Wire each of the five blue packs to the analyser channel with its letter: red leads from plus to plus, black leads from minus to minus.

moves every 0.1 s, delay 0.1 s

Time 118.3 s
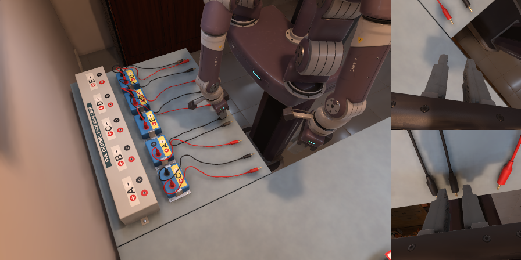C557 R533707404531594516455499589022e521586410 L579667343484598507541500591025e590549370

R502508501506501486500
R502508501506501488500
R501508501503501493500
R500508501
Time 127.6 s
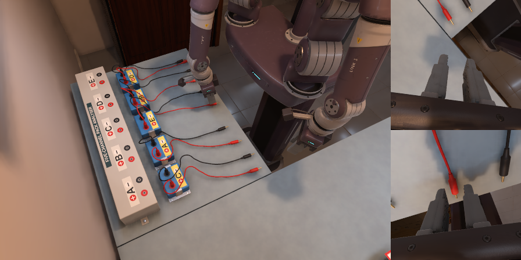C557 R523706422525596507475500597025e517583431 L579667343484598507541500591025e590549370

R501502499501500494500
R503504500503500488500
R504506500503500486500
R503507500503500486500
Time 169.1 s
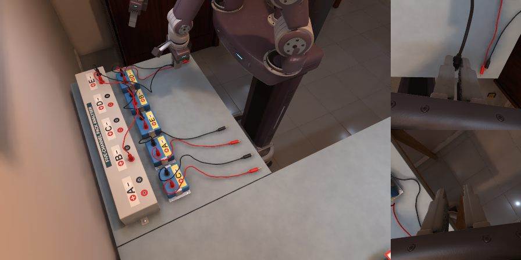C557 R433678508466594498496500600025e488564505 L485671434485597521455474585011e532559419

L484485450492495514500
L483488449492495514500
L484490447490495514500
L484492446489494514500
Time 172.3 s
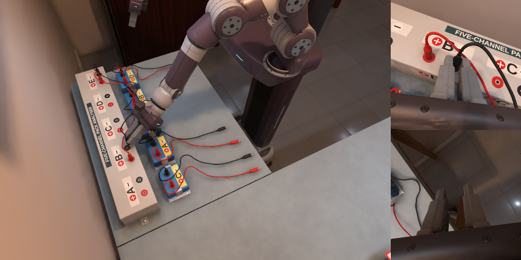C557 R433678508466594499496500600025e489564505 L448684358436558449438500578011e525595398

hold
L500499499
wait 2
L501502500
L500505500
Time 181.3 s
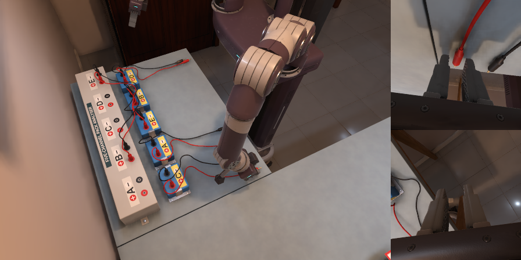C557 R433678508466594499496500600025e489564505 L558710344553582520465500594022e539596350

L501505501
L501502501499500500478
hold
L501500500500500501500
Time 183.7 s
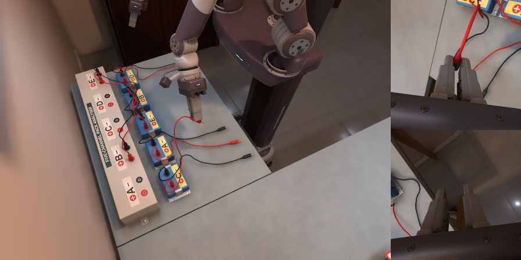C557 R433678508466594499496500600025e489564505 L503666370514580441453558567011e530560407

L448493522494504520500
L447495522496504522500
L446497522497505524500
L446501521499507525500
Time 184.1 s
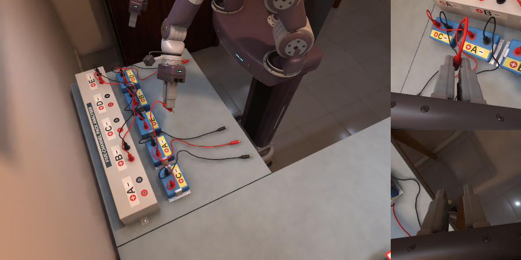C557 R433678508466594499496500600025e489564505 L480663379487574434440547565011e527562415

L451505518501507526500
L458508514504507525500
L468511510506508522500
L477513506506507519500
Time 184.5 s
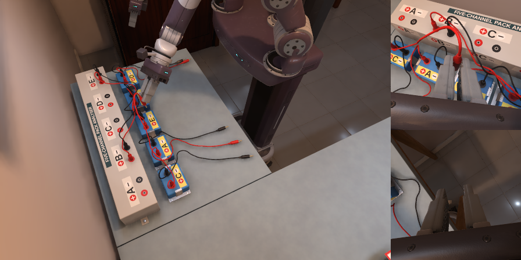C557 R433678508466594499496500600025e489564505 L460666387455565439434522572011e523569419

L485513502507506516500
L491512500506506513500
L496508500504504508500
hold
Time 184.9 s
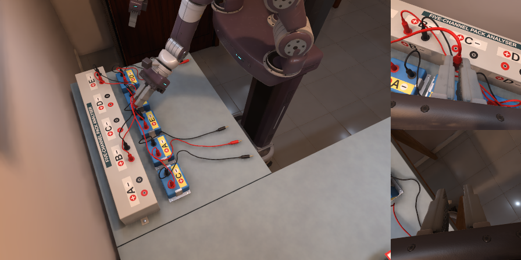C557 R433678508466594499496500600025e489564505 L453671388437558449438502578011e521575417

hold
hold
L488487488
L475479477
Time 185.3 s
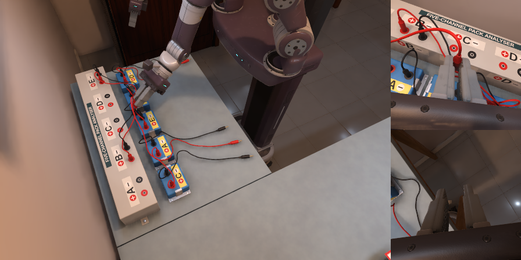C557 R433678508466594499496500600025e489564505 L452671388436558449438500579011e521576416

L469493472
L469513474
L479527482
L492534492
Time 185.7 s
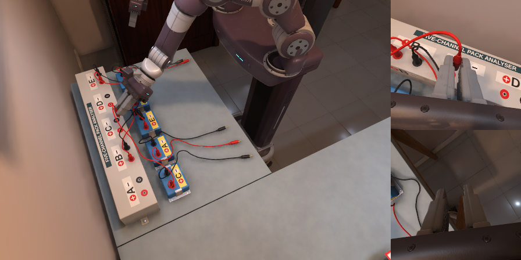C557 R433678508466594499496500600025e489564505 L439671376436558449438500578011e517580409

L499530498
L502521500
L503511500
L502504500
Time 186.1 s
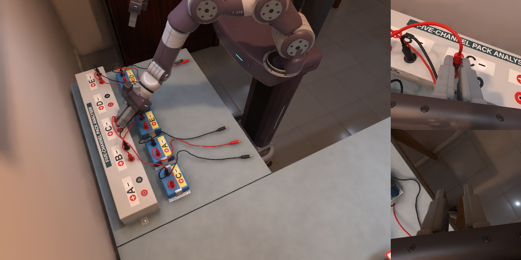C557 R433678508466594499496500600025e489564505 L437682375436557449438500579011e512590408

hold
hold
hold
L502503500
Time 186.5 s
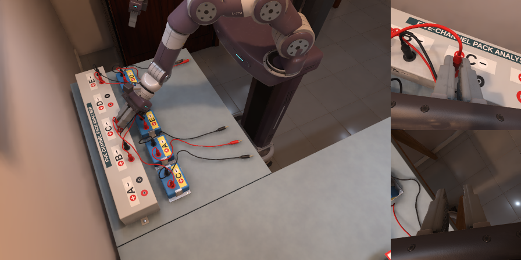C557 R433678508466594499496500600025e489564505 L437683375436558449438500579011e511591408

L501508500
L501509499
L501508499
L502510500
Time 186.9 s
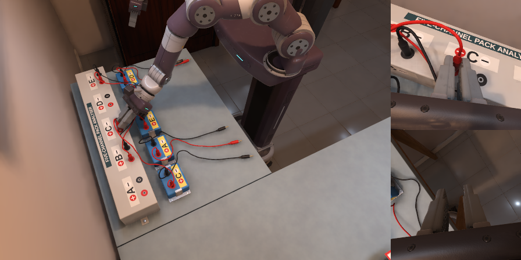C557 R433678508466594499496500600025e489564505 L437686375436557449438500579011e510594408

L502514500
L502516500
L502518499
L502517499
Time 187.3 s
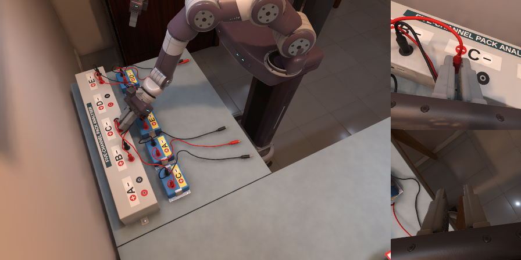C557 R433678508466594498496500600025e488564505 L437689375435555448438500578011e509597408

hold
hold
L502507499
L502501499
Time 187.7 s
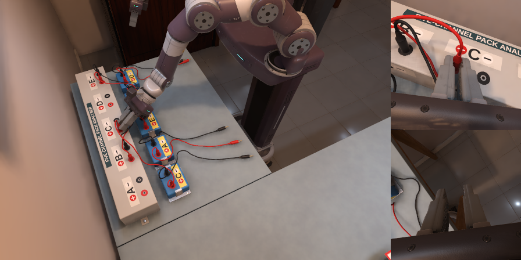C557 R433678509466594498496500600025e488564505 L437689375434554448438500578011e509598408

L502500499
L502500500501500499514
hold
hold
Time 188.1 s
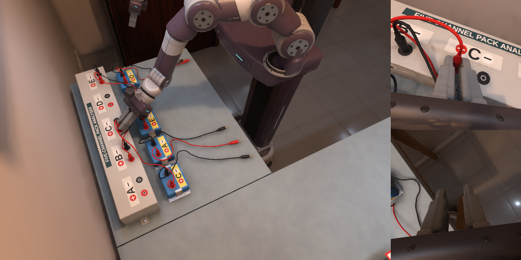C557 R433678508466594499496500600025e489564505 L437689375436557449438500579024e510596408

hold
L503498500
L507493504
L513487508
L518480512
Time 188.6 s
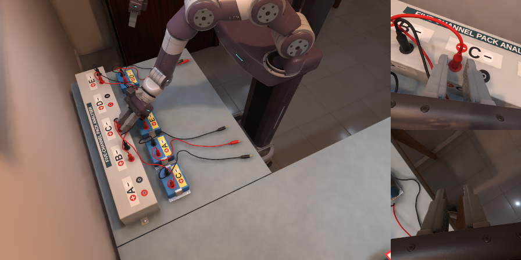C557 R432678508466594499496500600025e489564505 L438688376436558449438500579025e510595408

L520477514499499499500
L517481509495497494500
L514486502491495488500
L517489498490494483500
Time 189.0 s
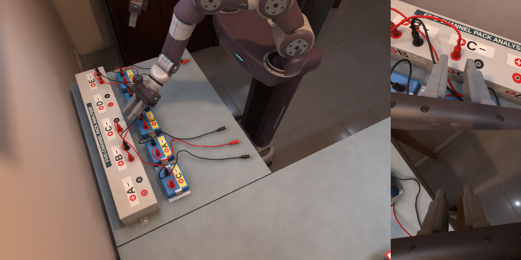C557 R433678508466594499496500600025e489564505 L446680381439558446437505577025e515586413

L525491496491493480500
L539494494493492475500
L551497491495492472500
L557500489498494472500
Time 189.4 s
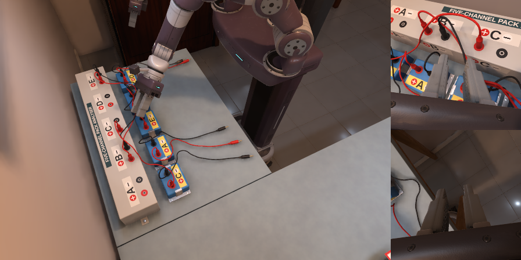C557 R432678508466594499496500600025e489564505 L457676380464566434436534569025e515580417

L558503488501495474500
L558506487504496476500
L557509486506497478500
L556510487508498481500
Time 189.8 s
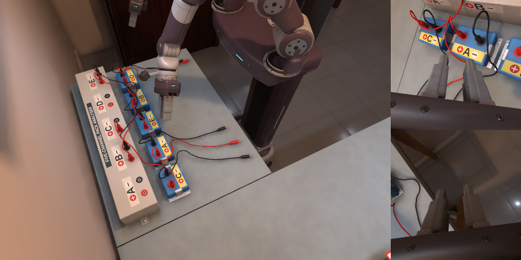C557 R433678508466594499496500600025e489564505 L482678376495574433449556566025e517574414

L556510487510498482500
L556511487512499484500
L555513487513500486500
L554514487514500487500
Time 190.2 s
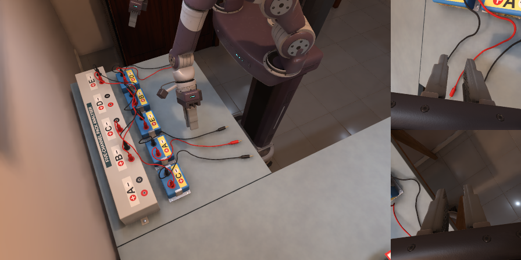C557 R433678508466594498496500600025e489564505 L505683370517582445463557573025e521571405

L552515487515501489500
L550517487516502491500
L550518487518502493500
L548519488520503495500
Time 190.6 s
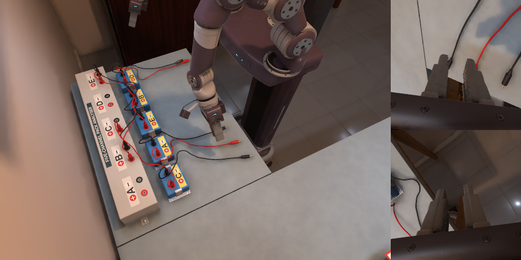C557 R433678508466594498496500600025e489564505 L528690364530588464474544586025e525572391

L544521489520504498500
L534520492518505501500
L524518494516505503500
L515516496514504504500
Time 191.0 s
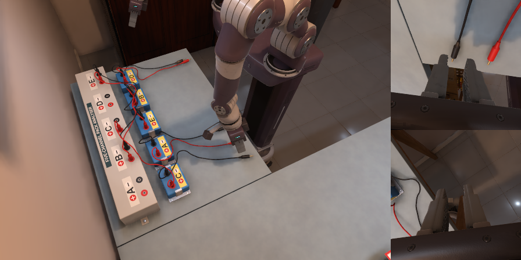C557 R433678508466594499496500600025e489564505 L546699359532594489481518597025e533576371

L509513498511504505500
L504506499506503503500
L501501500502501501500
hold
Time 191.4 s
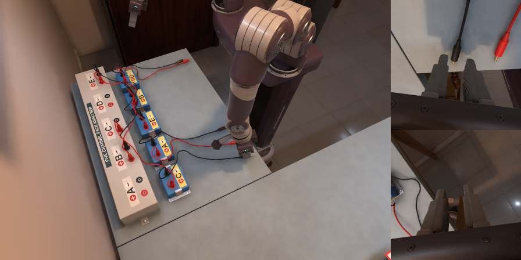C557 R433678508466594499496500600025e489564505 L551705358526596504485500599025e539580360

hold
hold
hold
L502503499501499494497
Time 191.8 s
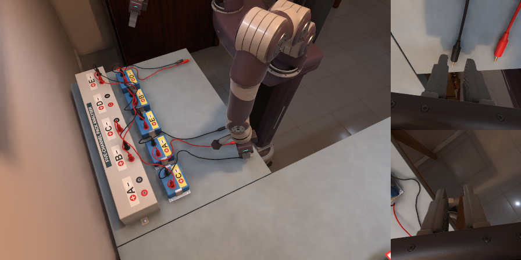C557 R433678508466594499496500600025e489564505 L551705358526597504486500599025e539580359

L504506499502497487500
L503507499502496485500
L502507499502496485500
L502507500502497485500
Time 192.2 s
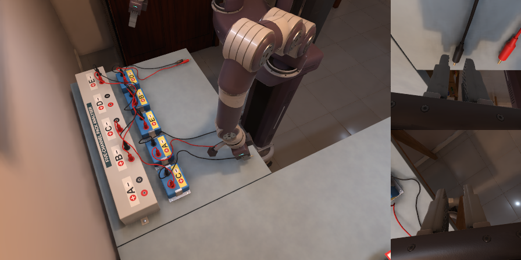C557 R433678508466594499496500600025e489564505 L551708357543590508481500598022e533586359

L501508501502497486500
L501508501502498492500
L501507500
L501505500
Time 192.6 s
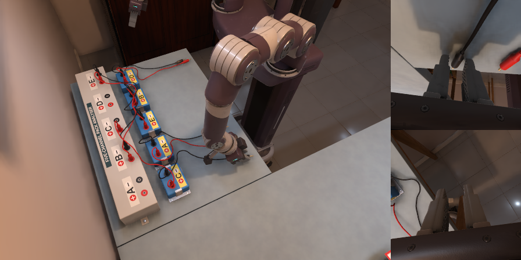C557 R433678508466594499496500600025e489564505 L551711358556582513477500597022e527596358

L501503501499500500478
hold
hold
hold
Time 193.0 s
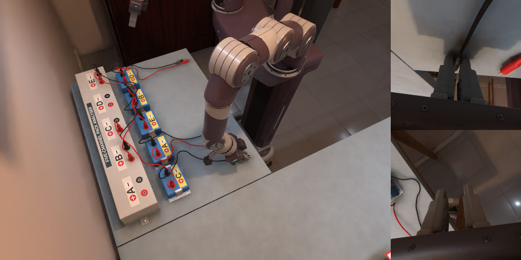C557 R433678508466594499496500600025e489564505 L551712358556582513477501597011e527597358

L501499500
L501494500
L501487501500500501500
L500478501497501505500
L497470501493502509500
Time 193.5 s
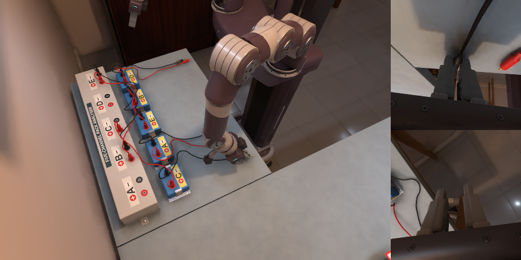C557 R433678508466594499496500600025e489564505 L551710358556582513477500597011e527594359

L490463504491503513500
L482459506490503516500
L474459508490503518500
L467461510491504519500
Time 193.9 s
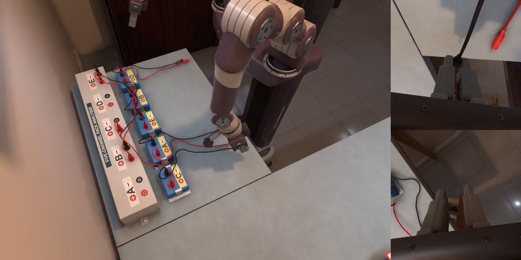C557 R433678508466594499496500600025e489564505 L547694359539592498481510598011e533573369

L462465511493504518500
L458468511494503518500
L454472511495504518500
L451475512496504519500
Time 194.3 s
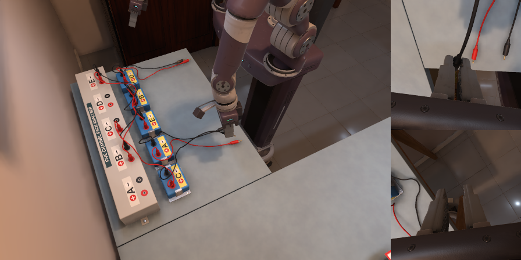C557 R433678508466594499496500600025e489564505 L530678364512598485482517597011e541556386

L450479513497504519500
L448481513498505518500
L447484514499505518500
L445486514500506519500
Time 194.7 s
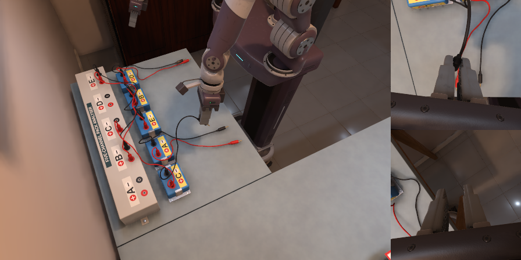C557 R433678508466594499496500600025e489564505 L508668369484597479484519597011e545551396

L445488514501506519500
L445491514501506519500
L445495514502508520500
L445498514503509521500
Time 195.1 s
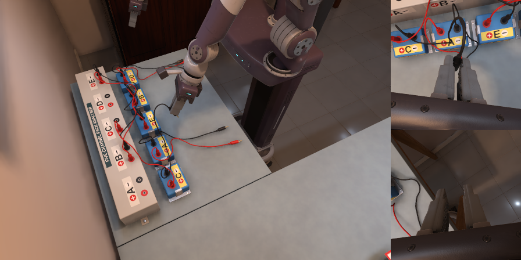C557 R433678508466594499496500600025e489564505 L484664375457589482488515598011e546556401

L449502512504509520500e492533498
Re499500500 L455507511505510520500e486532492
L464511507506510518500
L474513505506510516500
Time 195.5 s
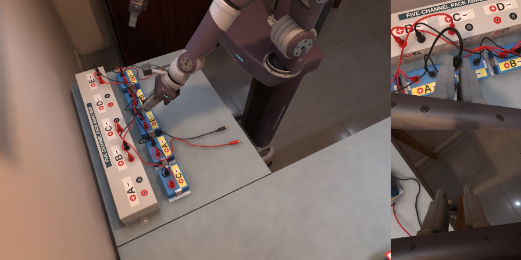C557 R433678508466594499496500600025e489564505 L461665381432573494499507600011e543570400

L484512503505508513500
L492511502504507510500
Re498500500 L497507500e498517494
hold
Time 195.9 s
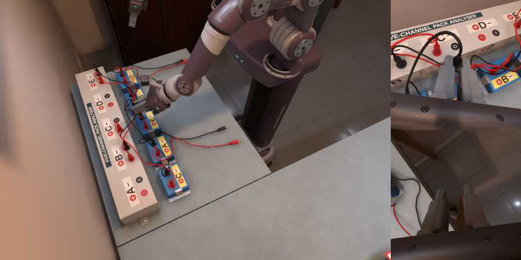C557 R433678508466594499496500600025e489564505 L453671383420559509511500599011e537581394

hold
L501499500
L498498500
L484488501
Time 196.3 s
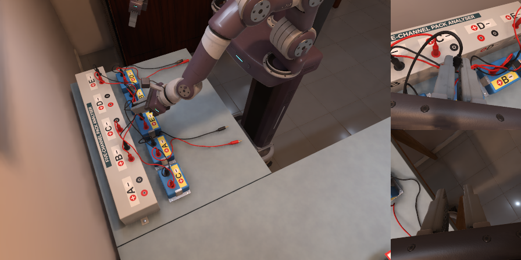C557 R433678508466594499496500600025e488564505 L452671383419558510512500599011e538583394

L468481503
L460493505
L460510505
L472525503
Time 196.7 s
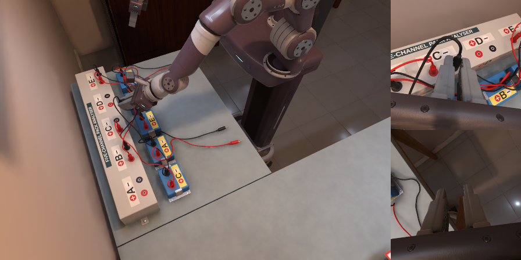C557 R433678508466594499496500600025e488564505 L440667384419558510512500599011e531583395

L488532501
L498528500
L502521499
L503511500
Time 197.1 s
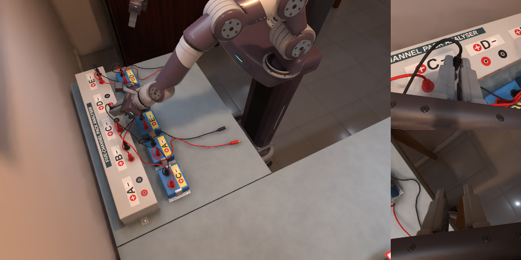C557 R432678508466594499496500600025e488564505 L431679385419558510512500599011e524595394

L502503500
hold
hold
L501504500
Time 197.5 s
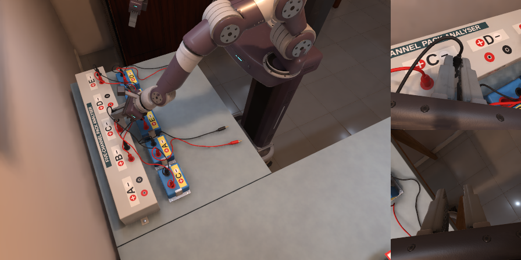C557 R433678508466594499496500600025e488564505 L432682385419558510512500599011e523598394

L501509500
L501510500500500501500
L502509500
L502511499
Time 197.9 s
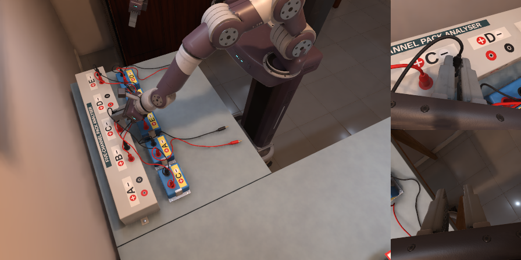C557 R433678508466594499496500600025e488564505 L432685385419557510512500599011e522600394

L502514499
L502516499
L502519500
L502518500
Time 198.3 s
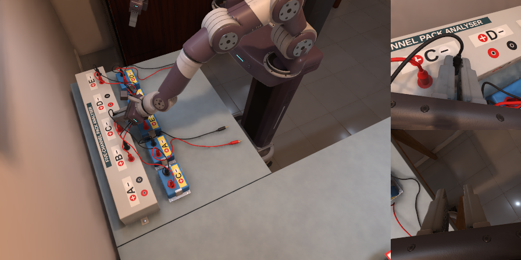C557 R433678508466594498496500600025e488564505 L432688385417555510512500599011e522604394

hold
hold
hold
L502508500
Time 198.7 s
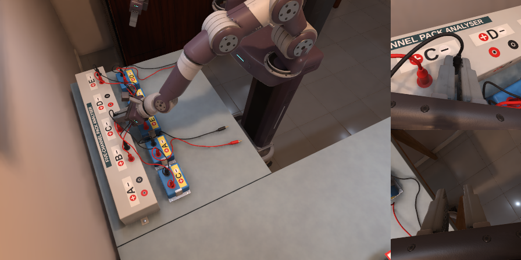C557 R433678509466594498496500600025e488564505 L432688385416554510512500599011e522605393

L502502500
L502500500
L501500500500500498514
hold
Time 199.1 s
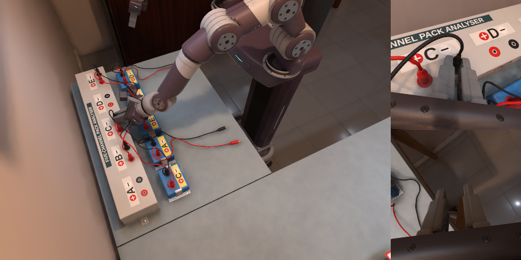C557 R432678508466594499496500600025e488564505 L431688385418557510512500599011e522603394

hold
hold
hold
hold
R502499499499499500500 L502499500
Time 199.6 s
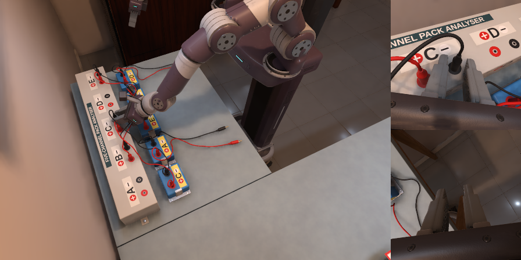C557 R433678508466594499496500600025e488564505 L431689385419557510512500599025e522603394

R507499492494496497500
R514499484488494494500 L503498500
R522501473487492493500 L508493499
R529503464489492492500 L515487498
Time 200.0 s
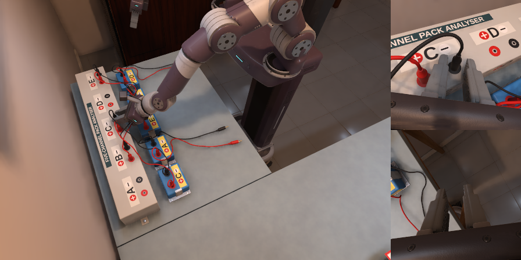C557 R435678505471595488492510599025e490564506 L432688385419557510512500599025e522603394

R533504458491493491500 L522481497
R536505455493494491500 L528478496500500499500
R536507455495494491500 L536478496498500494500
R536507456496495491500 L543481496496500489500
